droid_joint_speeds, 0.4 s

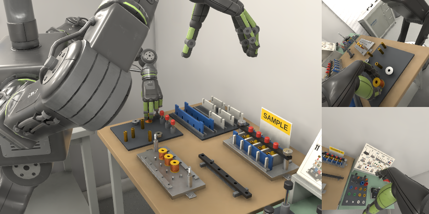R joints 132 51 -82 103 -84 101 -127, 424 -219 1335, 0 0 -100, 100 0 0, 96, tips 15 -12 123, 21 106 124, 4 106 125, -13 107 122, -28 104 102. L joints 51 87 -75 93 127 -66 -100, 325 422 888, 0 1 -100, -1 100 1, 20, tips 15 -27 124, 24 -63 125, 7 -63 125, -10 -40 61, -21 -40 55. Torso joints 467. Base. Camera 251 -884 1542, 8 90 -43, 99 -11 -3

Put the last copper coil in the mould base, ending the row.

[0.00, 0.00, 0.00, 0.00, 0.00, 0.00, 0.00, 0.00, 0.000, 0.000, 0.000, 0.000, 0.000, 0.000, 0.000, 0.000, 0.000, 0.000, 0.000, 0.000, 0.000, 0.000, 0.000, 0.07, 0.08, 0.09, 0.10, -0.01, -0.12, 0.11, 0.94, 0.000, 0.000, 0.000, 0.000, 0.000, 0.000, 0.000, 0.000, 0.000, 0.000, 0.000, 0.000, 0.000, 0.000, 0.000, 0.000, 0.000, 0.000, 0.000]
